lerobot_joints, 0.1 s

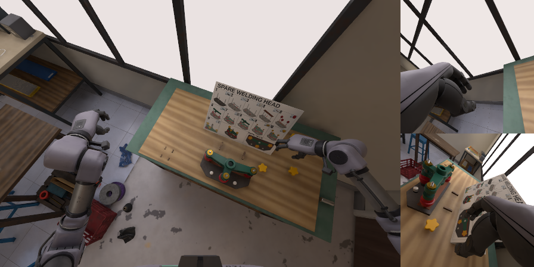R joints -16 64 115 84 -57 -42, 387 -398 179, -1 1 -100, 56 83 0, 64, tips 15 7 124, 24 84 126, 5 89 125, -11 40 66, -27 38 59. L joints -7 34 134 6 -71 34, 469 379 312, 34 7 -94, -92 -19 -34, 27, tips 15 -26 125, 22 -68 126, 5 -67 125, -11 -40 66, -27 -38 59. Torso joints 606. Base. Head 0 69. Camera 216 0 854, 36 0 -93, 0 -100 0
{"right_j1.pos": -15.7, "right_j2.pos": 64.0, "right_j3.pos": 114.9, "right_j4.pos": 84.3, "right_j5.pos": -56.6, "right_j6.pos": -41.6, "right_grip.pos": 67, "right_thumb_x.pos": 15.0, "right_thumb_y.pos": 7.0, "right_thumb_z.pos": 124.1, "right_index_x.pos": 23.9, "right_index_y.pos": 84.0, "right_index_z.pos": 125.5, "right_middle_x.pos": 5.0, "right_middle_y.pos": 88.8, "right_middle_z.pos": 125.0, "right_ring_x.pos": -11.3, "right_ring_y.pos": 39.9, "right_ring_z.pos": 66.0, "right_little_x.pos": -27.1, "right_little_y.pos": 37.7, "right_little_z.pos": 59.3, "left_j1.pos": -7.1, "left_j2.pos": 33.8, "left_j3.pos": 133.9, "left_j4.pos": 6.4, "left_j5.pos": -71.3, "left_j6.pos": 34.4, "left_grip.pos": 28, "left_thumb_x.pos": 14.7, "left_thumb_y.pos": -25.7, "left_thumb_z.pos": 124.6, "left_index_x.pos": 22.3, "left_index_y.pos": -67.7, "left_index_z.pos": 125.7, "left_middle_x.pos": 5.0, "left_middle_y.pos": -67.3, "left_middle_z.pos": 125.1, "left_ring_x.pos": -11.3, "left_ring_y.pos": -40.2, "left_ring_z.pos": 66.2, "left_little_x.pos": -27.1, "left_little_y.pos": -37.7, "left_little_z.pos": 59.2, "t1.pos": 606.3, "forward.pos": 0.0, "left.pos": 0.0, "turn_left.pos": 0.0, "pan.pos": 0.1, "tilt.pos": 68.6}

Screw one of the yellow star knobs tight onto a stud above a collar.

{"right_j1.pos": -16.8, "right_j2.pos": 68.8, "right_j3.pos": 109.6, "right_j4.pos": 86.9, "right_j5.pos": -49.6, "right_j6.pos": -37.3, "right_grip.pos": 59, "right_thumb_x.pos": 15.0, "right_thumb_y.pos": 12.3, "right_thumb_z.pos": 124.1, "right_index_x.pos": 24.0, "right_index_y.pos": 81.6, "right_index_z.pos": 125.5, "right_middle_x.pos": 5.0, "right_middle_y.pos": 83.8, "right_middle_z.pos": 125.0, "right_ring_x.pos": -11.3, "right_ring_y.pos": 39.9, "right_ring_z.pos": 66.1, "right_little_x.pos": -27.1, "right_little_y.pos": 37.7, "right_little_z.pos": 59.4, "left_j1.pos": -7.1, "left_j2.pos": 33.9, "left_j3.pos": 133.9, "left_j4.pos": 6.4, "left_j5.pos": -71.4, "left_j6.pos": 34.4, "left_grip.pos": 29, "left_thumb_x.pos": 14.8, "left_thumb_y.pos": -25.7, "left_thumb_z.pos": 124.7, "left_index_x.pos": 22.0, "left_index_y.pos": -67.7, "left_index_z.pos": 125.7, "left_middle_x.pos": 5.0, "left_middle_y.pos": -67.4, "left_middle_z.pos": 125.1, "left_ring_x.pos": -11.4, "left_ring_y.pos": -40.2, "left_ring_z.pos": 66.3, "left_little_x.pos": -27.3, "left_little_y.pos": -37.6, "left_little_z.pos": 59.3, "t1.pos": 606.2, "forward.pos": 0.0, "left.pos": 0.2, "turn_left.pos": 0.0, "pan.pos": 0.1, "tilt.pos": 68.6}
